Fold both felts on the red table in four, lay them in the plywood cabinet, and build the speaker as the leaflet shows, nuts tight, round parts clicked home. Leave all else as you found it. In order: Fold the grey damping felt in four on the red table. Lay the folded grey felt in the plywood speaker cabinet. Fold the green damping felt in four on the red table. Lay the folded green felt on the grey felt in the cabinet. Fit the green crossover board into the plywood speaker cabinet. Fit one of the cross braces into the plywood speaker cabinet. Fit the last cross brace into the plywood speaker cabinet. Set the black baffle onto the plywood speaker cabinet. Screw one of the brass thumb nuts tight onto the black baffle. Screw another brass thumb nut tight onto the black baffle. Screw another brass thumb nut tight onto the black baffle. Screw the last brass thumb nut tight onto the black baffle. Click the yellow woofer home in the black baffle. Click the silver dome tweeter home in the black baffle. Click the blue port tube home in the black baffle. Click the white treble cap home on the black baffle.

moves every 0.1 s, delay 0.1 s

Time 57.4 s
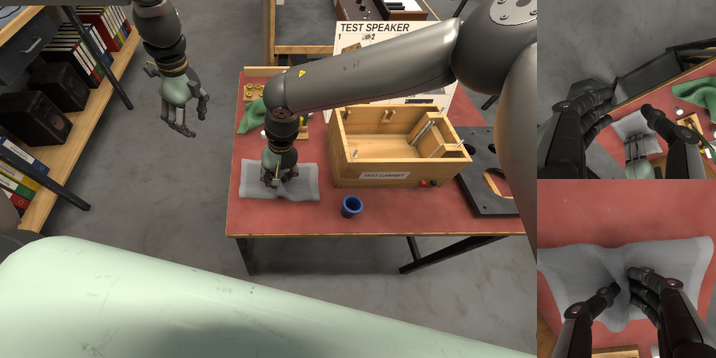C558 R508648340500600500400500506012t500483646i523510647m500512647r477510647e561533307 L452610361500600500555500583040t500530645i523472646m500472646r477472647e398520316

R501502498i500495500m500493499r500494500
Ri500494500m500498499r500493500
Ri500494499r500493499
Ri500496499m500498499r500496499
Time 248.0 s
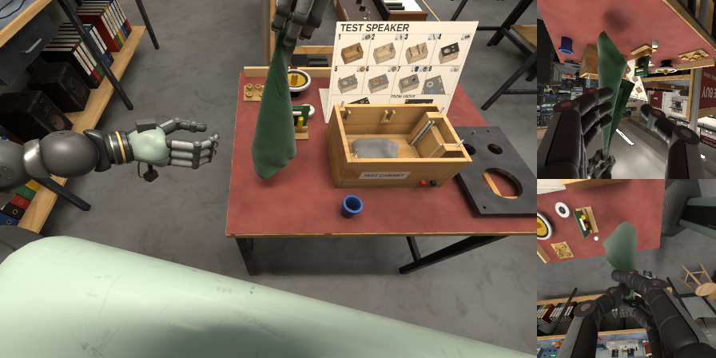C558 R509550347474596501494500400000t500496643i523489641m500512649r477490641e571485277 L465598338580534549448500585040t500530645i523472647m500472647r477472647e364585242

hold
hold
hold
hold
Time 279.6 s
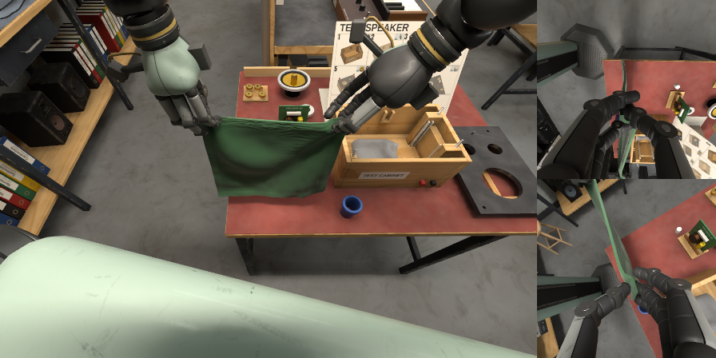C558 R532578323450587503538519591000t500498643i523518646m500513650r477517647e613494257 L471578328517598499506500600000t500504644i523508641m500488649r477507642e390506300

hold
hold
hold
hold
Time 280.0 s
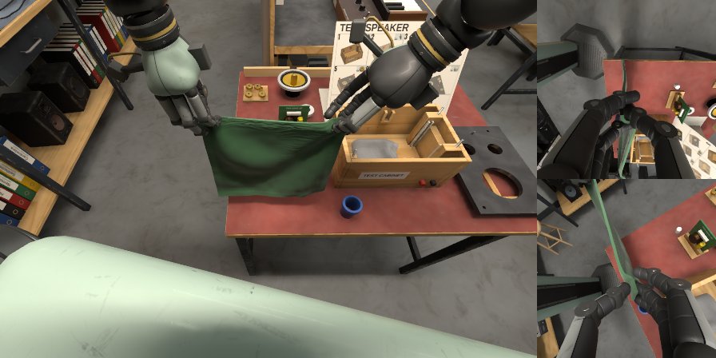C558 R532578323450587503538519591000t500498643i523518646m500513650r477517647e613494257 L471578328517598499506500600000t500504644i523508641m500488649r477507642e390506300

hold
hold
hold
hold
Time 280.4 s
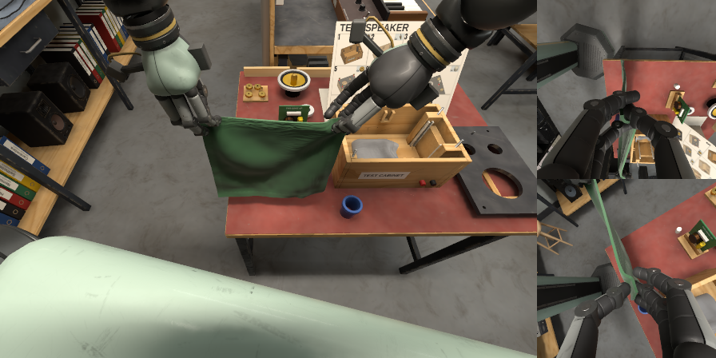C558 R532578323450587503538519591000t500498643i523518646m500513650r477517647e613494257 L471578328517598499506500600000t500504644i523508641m500488649r477507642e390506300

R500504496500500498500 L500504495500500502500
R501510493500499495500 L500509492501501505500
R501515491501499492500 L501513491501501508500
R500518492501498490500 L502516491500500509500
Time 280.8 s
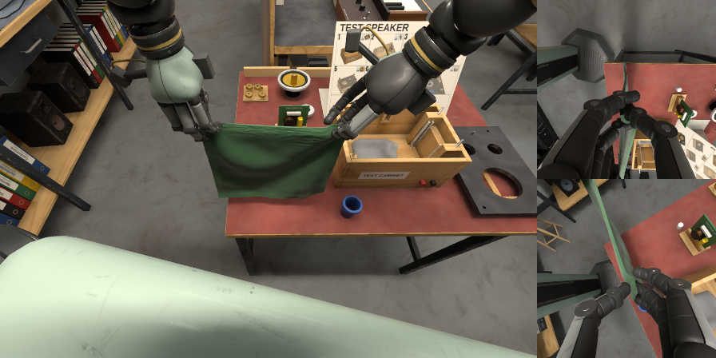C558 R532581322454589502538517591000t500498643i523518646m500513650r477517647e612493258 L471581326512599499507500600000t500504644i523508641m500488649r477507642e391505301

R499518495500498490500 L502517494500500509500
R499516499499498490500 L501516499499500508500e523488509
R499514506498497492500 L500514506498500504500e519489504
R500513512497496493500 L501512512497500501500e512497506
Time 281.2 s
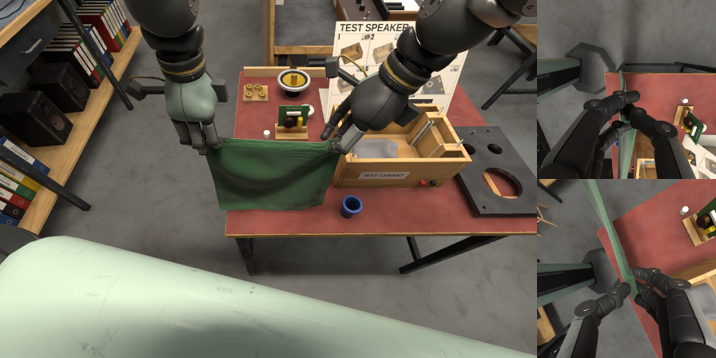C558 R532589320468595501537512592000t500498642i523518646m500513650r477517647e604490263 L472588325500600498507502600000t500503644i523508641m500488650r477507642e401501306

R500512518496496493500 L501512518496500500500e511504511
R500511522496496493500 L500512521496499500500
R501511521497496493500 L501512521496500500500
R501511518498497494500 L501511519497500500500
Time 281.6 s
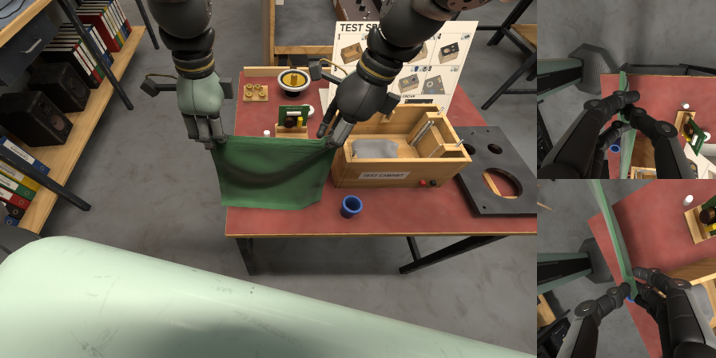C558 R532594329478597493533514593000t500498642i523518646m500513650r477517647e592489273 L472594333500600492506508599000t500503644i523508641m500488650r477507642e406501309

R501512516499497495500 L501511516
R502512514501498496500 L502511514501500500500
R501512513502498496500 L502512513e507510511
R501512514502498496500 L501513513502500500500
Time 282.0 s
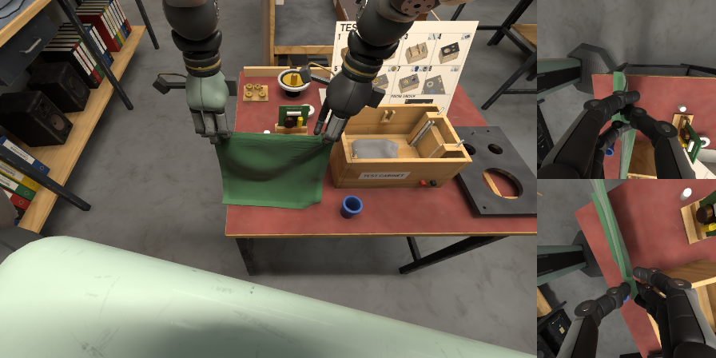C558 R533600336485599491530513594000t500498642i523518646m500513650r477517647e582492280 L473599340500599490506510599000t500503644i523508641m500488650r477507642e410504314

R501513514501498496500 L501513513
R501513513501498496500 L501512513
R502513512502498496500 L501512512502500500500
R502512511502499497500 L501512511
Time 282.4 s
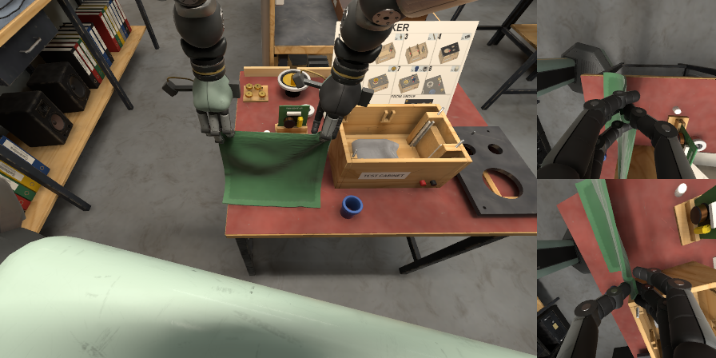C558 R533606343492599492528510596000t500498642i523518646m500513650r477517647e575495286 L473605347500600491506509599000t500503644i523508641m500488650r477507642e412508318

R501511511502499497500e485507509 L501512511503500500500
R501511512504499498500e486507508 L501511512504500500500
R501511513505499498500e489507507 L501511512504500500500
R502511513505499498500e490508508 L501511513505500500500e503510507
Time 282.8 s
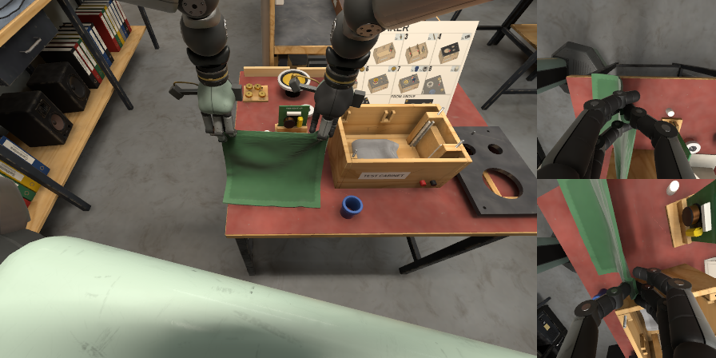C558 R533611348496600496526505596000t500498642i523518646m500513650r477517647e569497289 L474611352500600496506504600000t500503644i523508641m500488650r477507642e414511320

R502511512505499498500e491508508 L502511513505500500500e502511507
R501512511505499498500e492509507 L501511511505500500500e502510506
R501511510505499498500e493508506 L501511509505500500500e500513506
R501510507505499499500e494507505 L501510507505500499500e497516506
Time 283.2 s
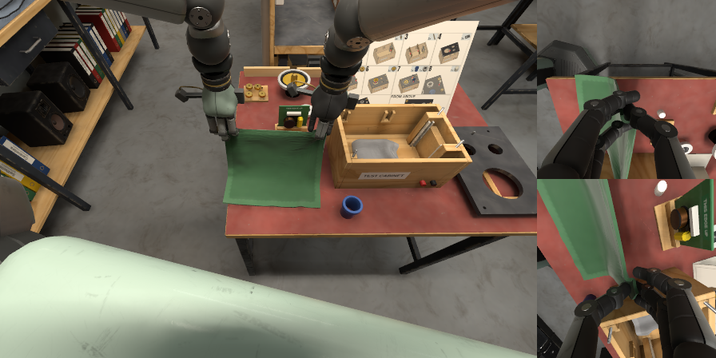C558 R534617354499600503525497597000t500498642i523518646m500513650r477517647e565500292 L474616358500600503506497600000t500503644i523508641m500488650r477507642e415515322

R501510503505499499500 L501510504505500499500e497513505
R501510500506499499500 L500510500506500500500
R501510497506500499500 L500509496507500500500
R501510493507500499500 L501509492508500500500
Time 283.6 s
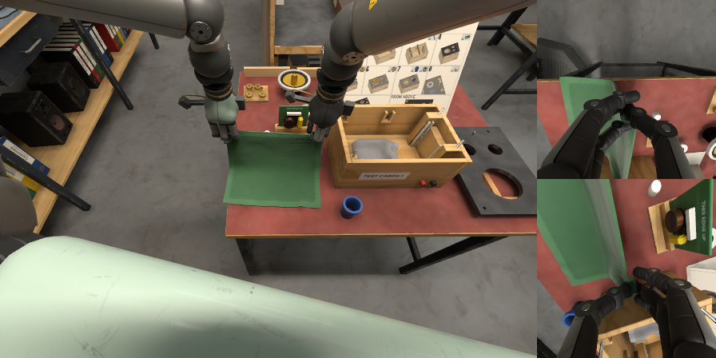C558 R534622356501599511523489597000t500498642i523518646m500513650r477517647e564502293 L474621360501599511506489599000t500503644i523508641m500488650r477507642e413520324

R501509489508500499500 L500509489507500499500
R500508486508500500500 L500509486507500499500e493512501
R500509485507500500500i500500501 L500509485508500499500e493516502
R500509484507500500500 L500508484508500500500e494512502
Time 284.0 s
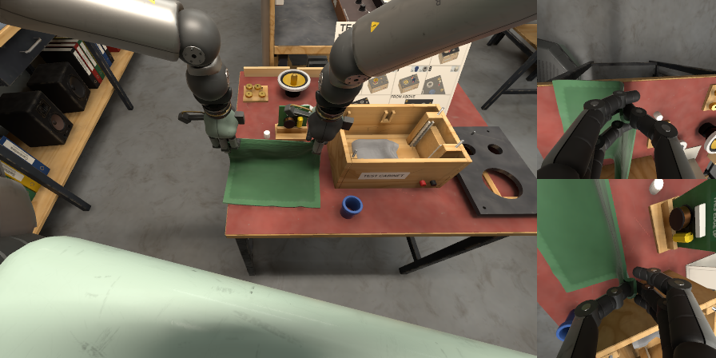C558 R534626352502598522523478595000t500498642i523518646m500513650r477517647e565501292 L474626356502598521506478597000t500503644i523508641m500488650r477507642e410523324

R500509483508500500500 L499508483507500500500e498508502
R500509483508500499500 L500508483507500499500e501506502
R500509483507500499500e504506503 L500509483507500499500
R499509484506500500500e511511506 L499509484507500500500
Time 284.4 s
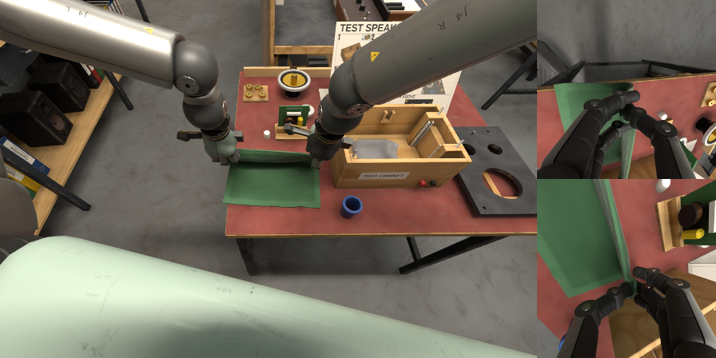C558 R533630346503594533523467592000t500498642i523518647m500513650r477517647e565500292 L473630350502595532506468594000t500503644i523508641m500488649r477507642e408527325

R500509486505500500500e508510506 L500509485505500500500
R501509487e500507505 L501509487503500500500
R501510487502500500500 L499509487502500500500
R500510487502500500500 L499508487
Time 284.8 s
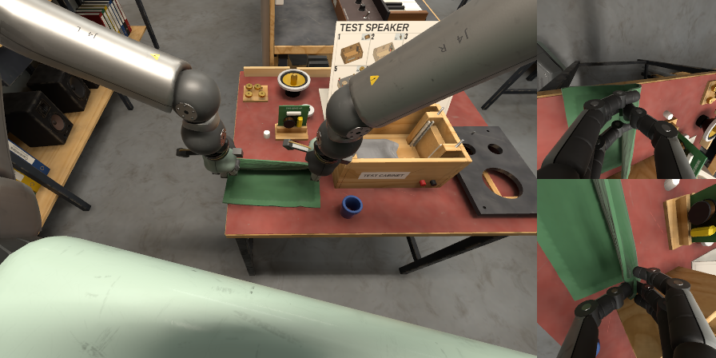C558 R533634340502592538523462590000t500498642i523518647m500513650r477517647e567503294 L473634344502592539506461592000t500503644i523508641m500488649r477507642e410529326

R500509486 L499509486501500500500
R500509487502500500500 L500509487502500500500
R500509487e502512507 L500509487502500500500
R500510486502500500500e508516508 L500509486502500500500
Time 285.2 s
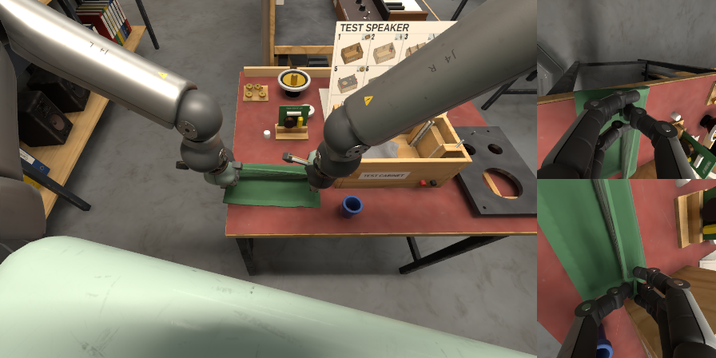C558 R533639335503591541523459588000t500498642i523518647m500513650r477517647e566506295 L473638339503591541506459591000t500503644i523508641m500488649r477507642e413531328

R501509487e505514507 L500508487502500500500
R500509487501500500500e499510506 L500508487
R499506490502500499500e496507505 L500506489501500500500
R500505492e496505503 L499505492
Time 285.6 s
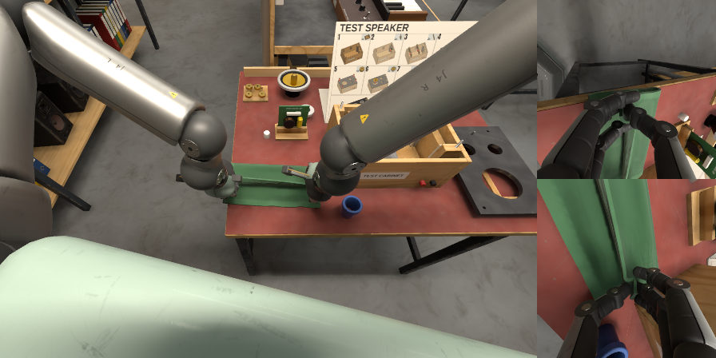C558 R532643330503590543523458588000t500498642i523518647m500513650r477517647e567511298 L472643334503590543506457590000t500503644i523508641m500488649r477507642e417535331

L500502495501500500500
R501500498 L500500498
hold
hold
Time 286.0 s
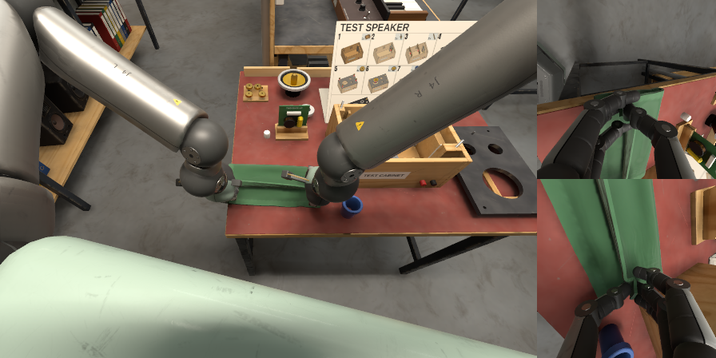C558 R532644329503590544523457587000t500498642i523518647m500513650r477517647e566512299 L472643333503590544506456590000t500503644i523508641m500488649r477507642e420536332

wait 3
L500499499
hold
hold
R500499497501500500500 L500498498499500500500
R500499495502500500500 L500498496498500500500
R500499494502500500500e502503502 L500498494498499500500
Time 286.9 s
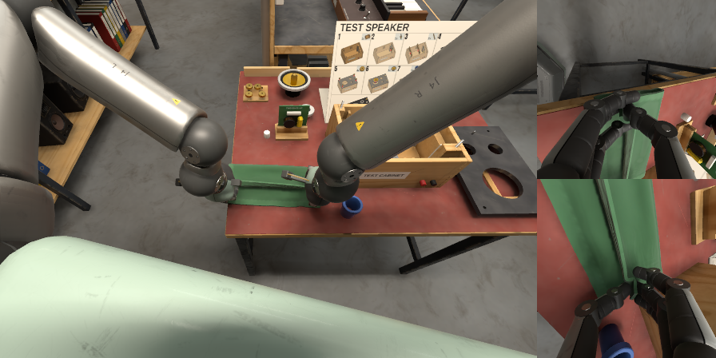C558 R532644328503590544523456587000t500498642i523518647m500513650r477517647e566512299 L472643333503590543506457590000t500503644i523508641m500488649r477507642e419536331

R500499493503500500500e505506503 L500499493497500500500
R501500492503500500500e505508504 L500500493497500501500
R501501492502500500500e505509504 L500501493497500501500
R501502493502500500500 L500501493497500500500
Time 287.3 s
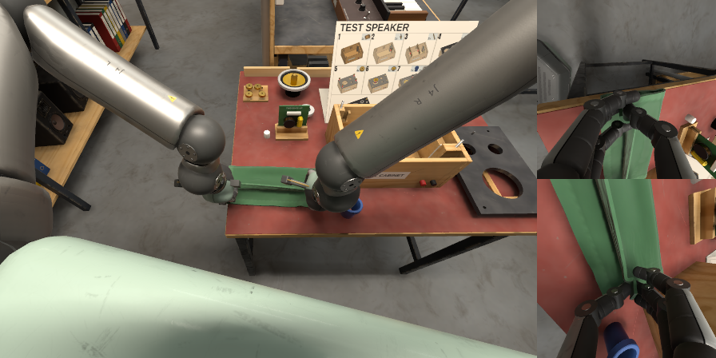C558 R532644326503588548522453585000t500498642i523518647m500513650r477517647e567514300 L472643330502592539506461592000t500503644i523508641m500488649r477507642e418535331

R500503493 L500502493497500500500
R500503494501500500500 L500502494497500500500
R500502495501500500500 L500502496
R501501497
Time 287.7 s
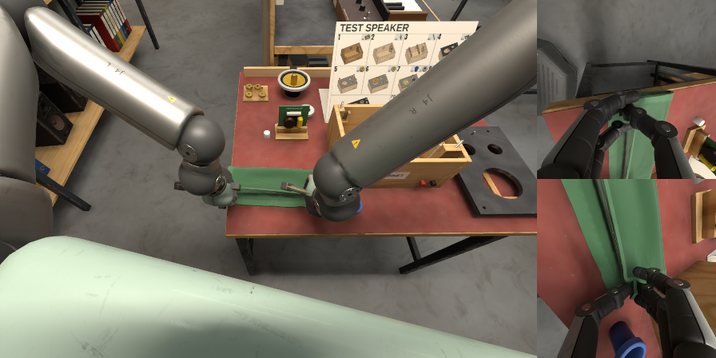C558 R532645324503587549522451584000t500498642i523518647m500513650r477517647e566517301 L472645328502594535506465594000t500503644i523508641m500488649r477507642e417536331

hold
hold
hold
Rt500484503i500495499m500500496r500496500 L500499498499500500500t500485491i500497501m500518492r500498500
Rt500478503i500499499m500504495r500499500 Lt500498497i500487504m500507495r500488503
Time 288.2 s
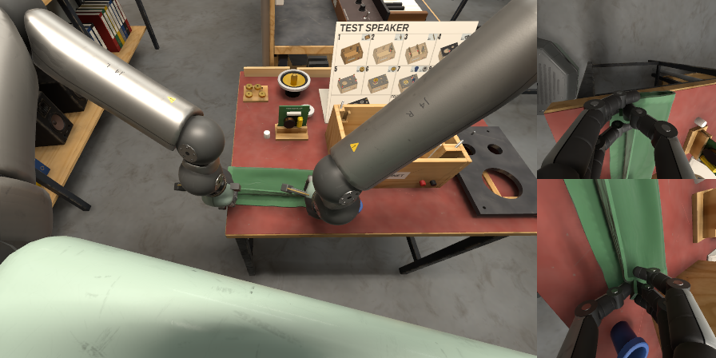C558 R532645323503587550522451584000t500498642i523518647m500513650r477517647e565517302 L472645328502594534506466594000t500503644i523508641m500488649r477507642e417536331

R500500498t500472503i500503500m500508495r500503500 L501500498499500500500t500514500i500476505m500495497r500476504
R500500497t500481501i500506500m500509498r500506500 L501500497499500500500t500520502i500476504m500492498r500476504
R500499496t500494500m500506501 L501499497498500500500t500521502i500482502m500491498r500482502
R500499496t500502500m500502502 L501499496498500501500t500512501m500494500r500490501
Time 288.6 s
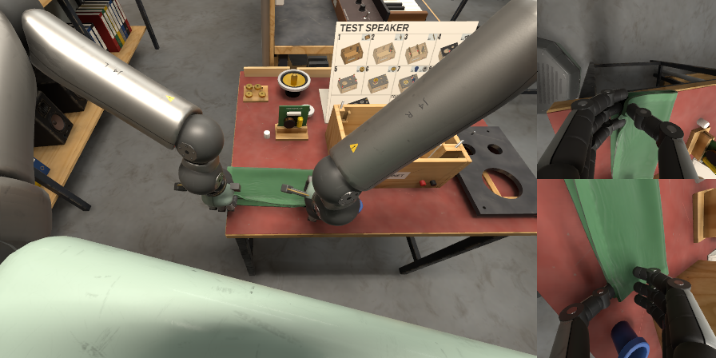C558 R532646323503587550522451584026t500475645i523519647m500519645r477519647e565517302 L472645327502595533506467594010t500512644i523489646m500484647r477488646e416537331

R500499495499500500500r500501500 L500499496497500501500t500505500
R500498494497500500500 L500498495497500500500t500501500
R500497493496500500500 L500497494496499500500
R500496492496500500500 L500496493496500500500t500499500
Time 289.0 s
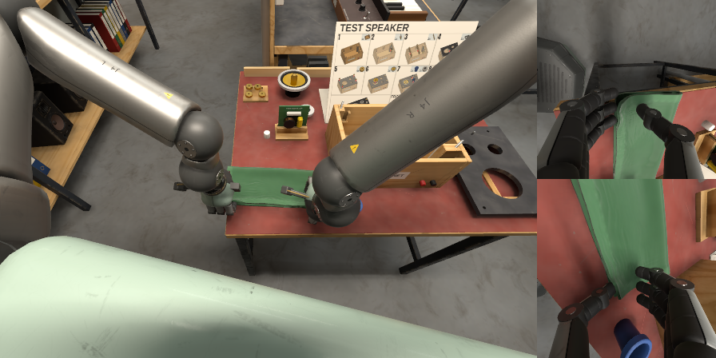C558 R532645321503588548522453585027t500476645i523521646m500521647r477521647e565517301 L472645325502596528506471596027t500524645i523479647m500478647r477479647e415536330

R500495493496500500500 L499495493495500500500
R499494495495501501500 L499495494495500501500
R499493497494503502500 L499494497495500501500
R500493500494506502500 L498493500495500500500
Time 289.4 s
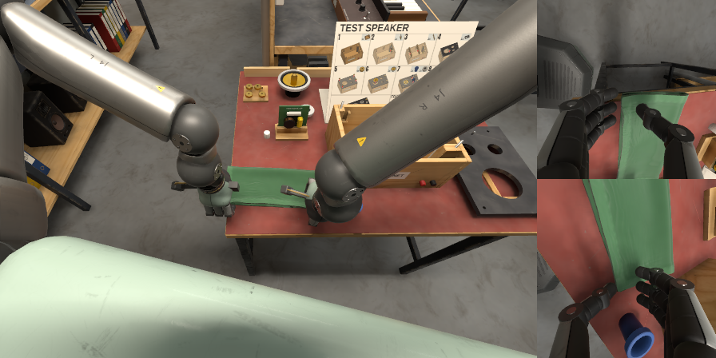C558 R531644318503591541523459588026t500477645i523521646m500521647r477521647e568514300 L471643323501598522506478597027t500523645i523479647m500478647r477479647e412535329

R498491501494507502500 L496491502495500500500
R496489501494508503500 L495490502495500501500e490491493
R496487502493508503500 L494487503495500501500e488490492
R496485504493508503500 L492485504495500500500e484492489
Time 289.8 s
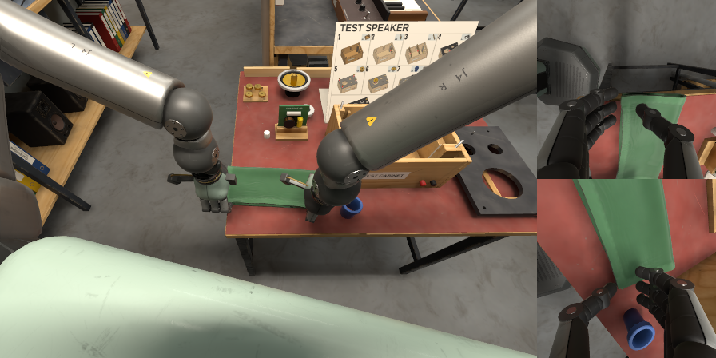C558 R530640319503594533533468589026t500477645i523521646m500521647r477521647e572511298 L469640324501599514506486599027t500523645i523479647m500478647r477479647e408532326

R495483505494508503500 L490483506495500500500
R494483506494508503500 L489482508495500501500
R494482507493509503500 L489480509495500501500
R494481508493508503500 L489480510495500501500
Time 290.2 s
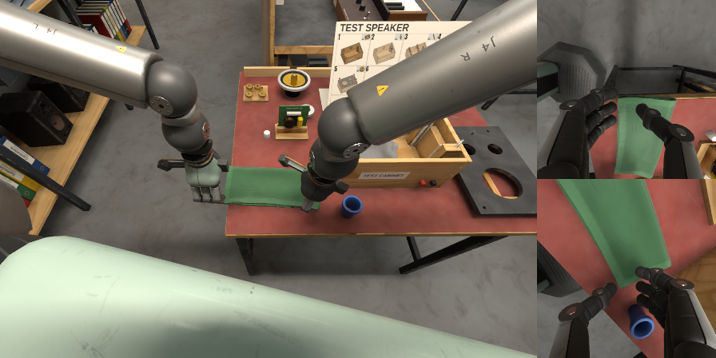C558 R528633321502597523545479587026t500477645i523521646m500521647r477521647e575507295 L465633326501600506506494600027t500523645i523479647m500478647r477479647e400528321

R495484507495506502500 L490483509496500500500
R496488506496505501500 L492487507
R498493502 L496493503499500501500
hold
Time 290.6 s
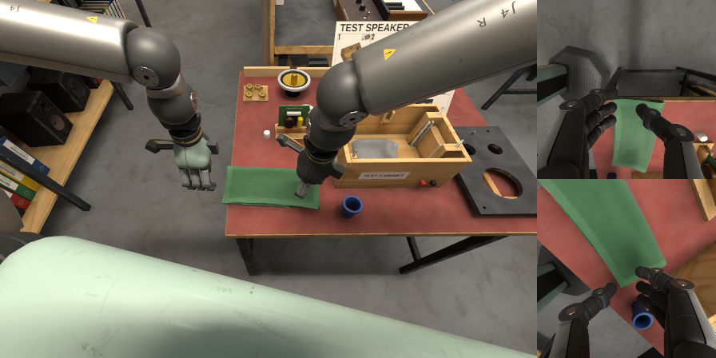C558 R525627324501599514555488583026t500477645i523521646m500521647r477521647e577505293 L460626330501600500507500600026t500523645i523479647m500478647r477479647e394526316

hold
hold
L501499498
hold
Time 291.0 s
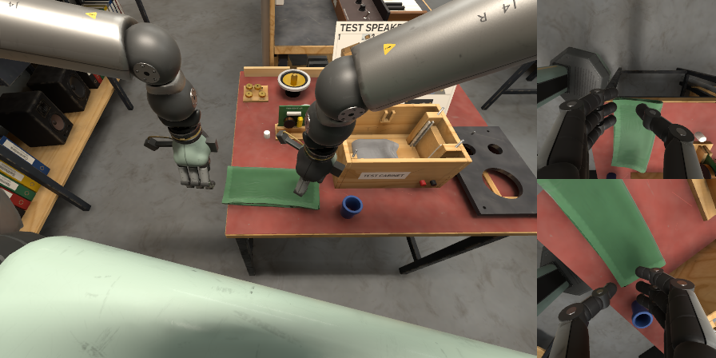C558 R525626324501599514555488583026t500477645i523521646m500521647r477521647e577505293 L460625331500600500507500600026t500523645i523479647m500478647r477479647e395526316

R500500499
R501500500
R501500500
hold
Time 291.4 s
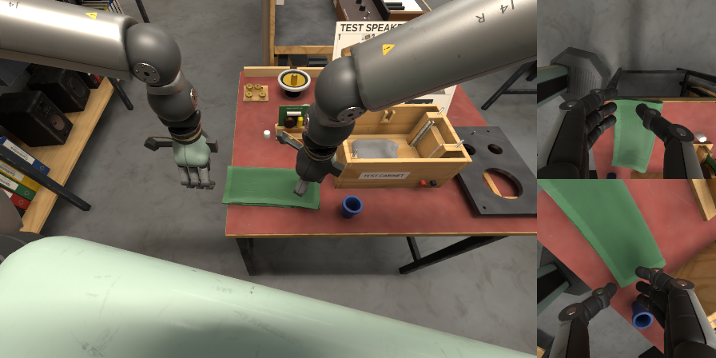C558 R525626325502599514555488583026t500477645i523521646m500521647r477521647e577505293 L460625331500600500507500600026t500523645i523479647m500478647r477479647e395526316

hold
R500498499500504501500t500498500i500502500m500502500r500502500
R500496500500508501500t500495500i500505500m500506500r500505500
R499495501499513501500t500492500i500508500m500508500r500508500
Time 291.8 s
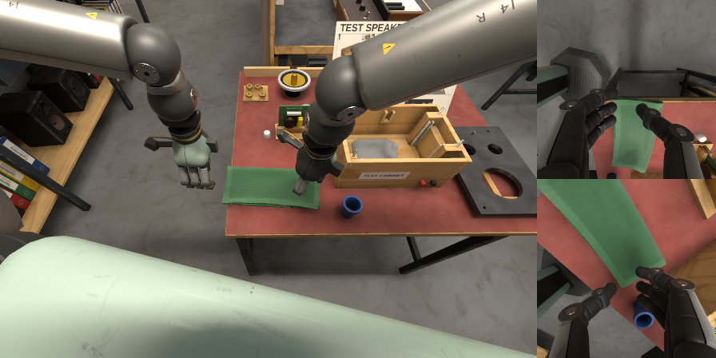C558 R525626325501599513559488580028t500476645i523522646m500522647r477522647e577505293 L460625331500600500507500600026t500523645i523479647m500478647r477479647e395526316

R499493501498517501500
R499493501498518502500m500504500e498500500
R499493501499518502500
R499493501498518501500
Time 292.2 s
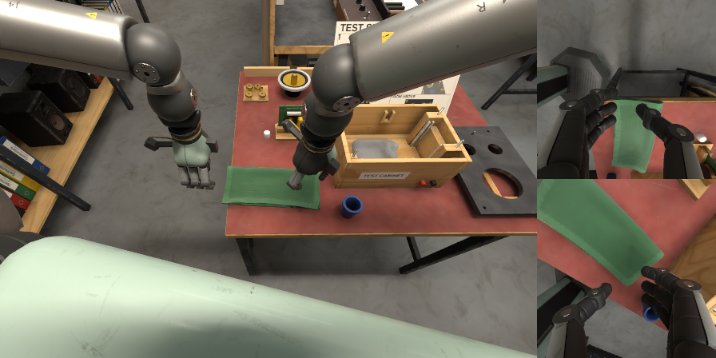C558 R525624326502599510577492564042t500469645i523529647m500529647r477529647e577505293 L460625331500600500507500600026t500523645i523479647m500478647r477479647e395526316

R499493501498518501500
R499494501498518502500
R499494501499518502500
R499494501499518501500
